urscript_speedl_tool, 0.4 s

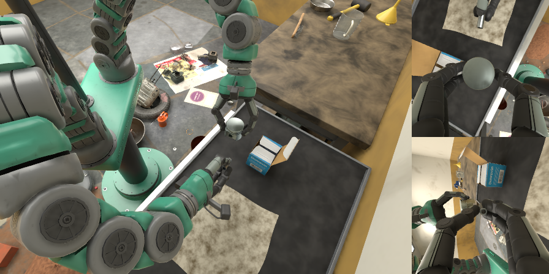R 59 478 237, 58 39 72, -12 91 -39, 2, tips 0 -9 145, 12 10 146, -12 11 146. L 90 477 353, 1 88 -48, -96 14 26, 42, tips 0 30 145, 12 -29 146, -12 -29 146. Camera 606, 2 83 56, 100 -3 0

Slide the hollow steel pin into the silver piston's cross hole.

speedl(in_tool([-0.082, -0.018, -0.016, 0.56, -0.09, 0.21]), a=5) # right
rq_move(255) # right
set_thumb([0.000, 0.000, 0.000]) # right
set_index([0.000, 0.000, 0.000]) # right
set_middle([0.000, 0.000, 0.000]) # right
speedl(in_tool([0.031, -0.002, -0.002, -0.03, 0.00, 0.05]), a=5) # left
rq_move(200) # left
set_thumb([0.000, 0.000, 0.000]) # left
set_index([0.000, 0.000, 0.000]) # left
set_middle([0.000, 0.000, 0.000]) # left
